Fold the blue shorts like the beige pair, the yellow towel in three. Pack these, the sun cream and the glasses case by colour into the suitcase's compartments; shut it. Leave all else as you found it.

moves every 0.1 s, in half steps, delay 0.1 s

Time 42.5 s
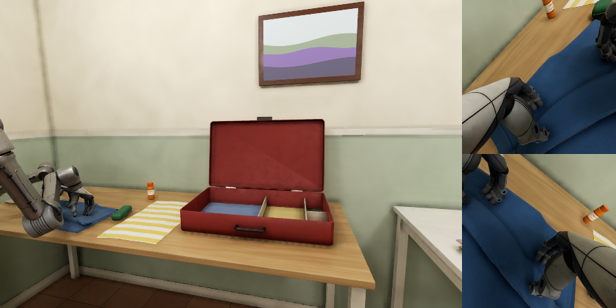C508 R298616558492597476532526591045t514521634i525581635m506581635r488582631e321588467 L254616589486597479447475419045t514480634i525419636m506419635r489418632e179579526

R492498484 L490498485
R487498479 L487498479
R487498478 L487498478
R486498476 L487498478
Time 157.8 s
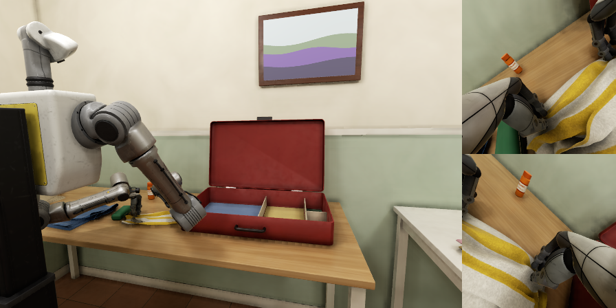C508 R424619561500600502497498600006t516537635i525558636m507562636r489555632e461578455 L371619560501600501492501400004t516465635i525446635m506443634r489446631e299589485

Rt501508499i500493498 Lm500503501
R498504496t501503499i499496499r500500499 Lm500504501
Rt502517494i497491497m499494498r500500499 Lt501492499i500502500m500500499
Rt504531487i495484493m499490496 L497506499t502478493i498510496m500504498
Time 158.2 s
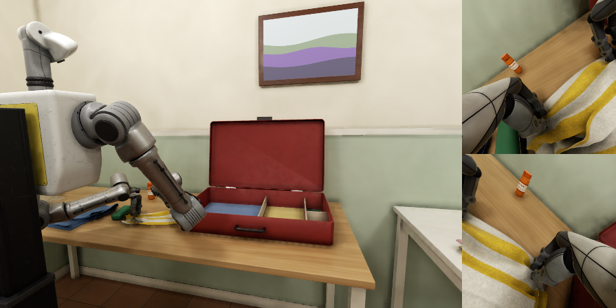C508 R424619561500600501497499600002t517540635i526554636m507563636r489552632e461578455 L371619560501600501492501400003t516465634i524446635m506447635r489449631e299589485

Rt505539480i494479489m499487494 Lt504465485i496517492m499508495
Rt504534481 Lt505463482i495519490m499511495
Rt504533482r500499500 L499508498t504464483
Rt504531483 Lt504464482i495518491
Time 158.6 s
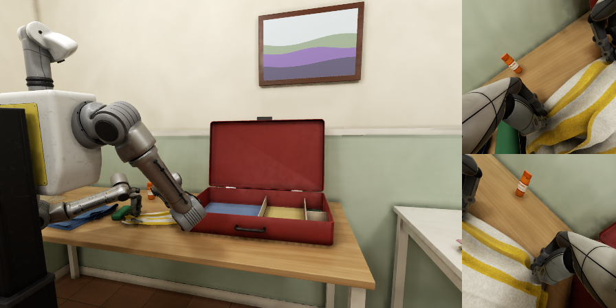C508 R424619561500600501497499600000t518548633i526554635m506561635r489552631e461578455 L371619560501600501492501400000t517460634i525448635m505447634r489449631e299589485

R499504498t504531483 L496506497t505464482i495519491m501511495
Rt504531483 Lt505464482
Rt504531483 Lt505463482i495520490
Rt504531483 Lt505463482i495521490m496512494
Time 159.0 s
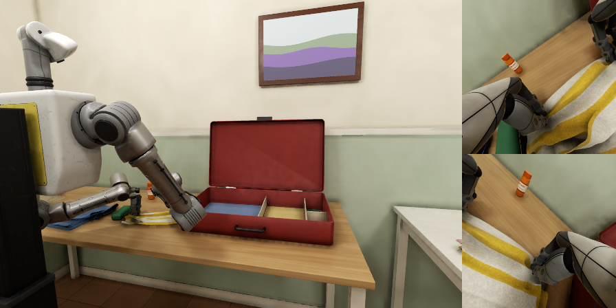C508 R424619561500600501497499600000t518548633i526554636m506561635r489551631e461578455 L371619560501600501492501400000t517460634i524448635m509447635r489449631e299589485

Rt504531483 Lt505463482
R499506498t504531483 L499506498t505462481
Rt504531483 Lt505462481i494520489m496513493
R499504498t504531483 Lt505462481
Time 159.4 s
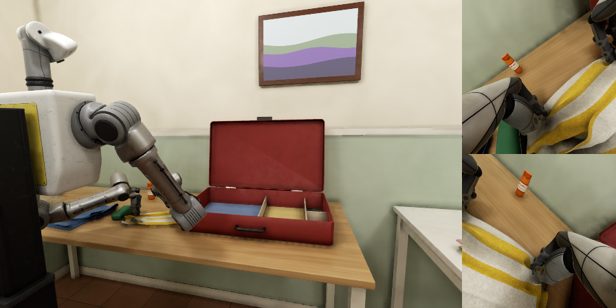C508 R424619561500600501497499600000t518548633i526554635m506561635r489551631e461578455 L371619560501600501492501400000t517460634i525449635m509446635r489449631e299589485

Rt504531483 Lt505462481
Rt504531483 Lt505462481
Rt504531483 Lt505462481
Rt504531483 Lt505462481
Rt504531483 Lt505462481
Rt504531483 Lt505463481
Rt504531483 Lt505463481
Rt504531483 Lt505463481
R499498498t504531483 L499500498t505463481
R499490498t504531483 L499492498t505463481
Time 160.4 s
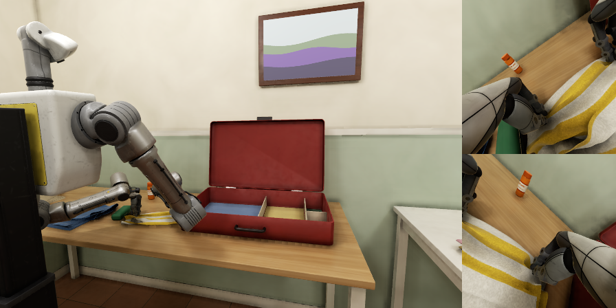C508 R424619561500600501497499600000t518548633i526554636m506561635r489551631e461578455 L371619560500600501492501400000t517459634i525448635m509446635r489449631e299589485

R499482498t504531483 L499484498t505463481
R499472498t504531483 L499474498t505463481
R499466498t504530483 L499466498t505463481
R499464498499500498500t504530483 L499464498t505463481e499490525
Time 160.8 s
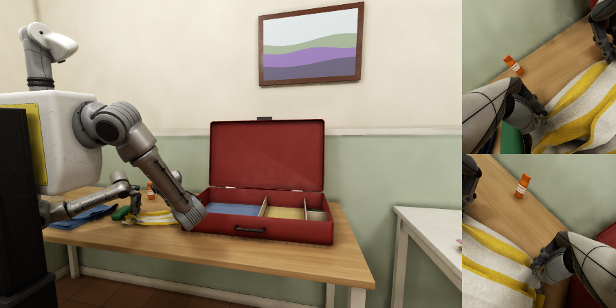C508 R424615561499600501497499600000t518549633i526554636m506561635r489551631e461578456 L371615560501600501492501400000t517458634i525447635m509447635r489449631e300589485

R499466498t504530483 L499464498499498503500t505463481e496490529
R500464500t504530483 L499466498t505463481e501492524
R500466500t504530483 L499466498t505463481e502492521
R499468498t504530483 L499470498t505463481e496490524
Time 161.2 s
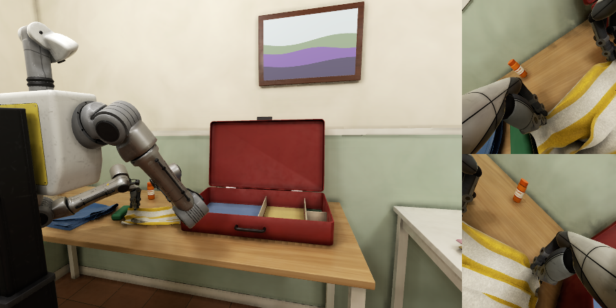C508 R424609561500600501498499600000t518549633i526554636m506561635r489551631e463576458 L371609560500600501493501400000t517458634i525447635m509447636r489449631e300588489

R498476496t504530483 L499474498t505463481
R499482498498500501500t504530483 L500480500t505463481
R499488498t504530483 Lt505463481
Rt504530483 Lt505463481
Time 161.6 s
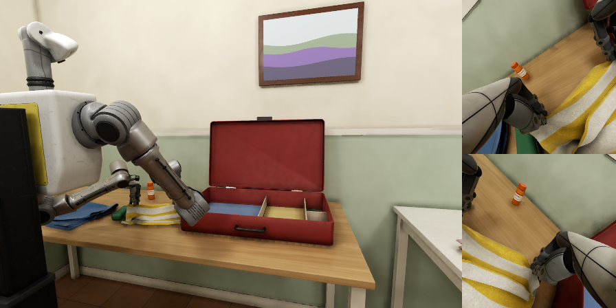C508 R424604561500600500497500600000t518549632i526555636m506560635r489551631e464575459 L371604560499600501493500400000t517458634i525447635m509447636r489449631e299587493

Rt504530483 Lt505463481
Rt504530483 Lt505463481
Rt504530483 Lt505463481
Rt504530483 Lt505463481
Rt504530483 Lt505463481
Rt504530483 Lt505463481
Rt504530483 Lt505463481
Rt504530483 Lt505463481
Rt504530483 Lt505463481
Rt504530483 Lt505463481
Rt504530483 Lt505463481
Rt504530483 Lt505463481
R499494498t504530483 L498494496t505463481
